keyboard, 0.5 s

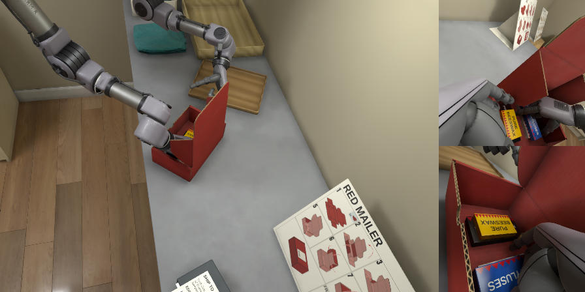R -13 972 659, 0 100 5, 96 -1 26, 68, tips 15 -11 122, 25 100 126, 5 44 74, -11 40 66, -27 37 60. L 49 848 828, -72 35 -60, -70 -36 62, 70, tips 15 12 123, 26 -103 125, 5 -44 74, -11 -40 66, -27 -38 59. Base. Camera 986, 10 80 59, 99 -12 0

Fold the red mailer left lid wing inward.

R> x15 L> a3 s43 k3 q8 l2 index 0 -2 -1
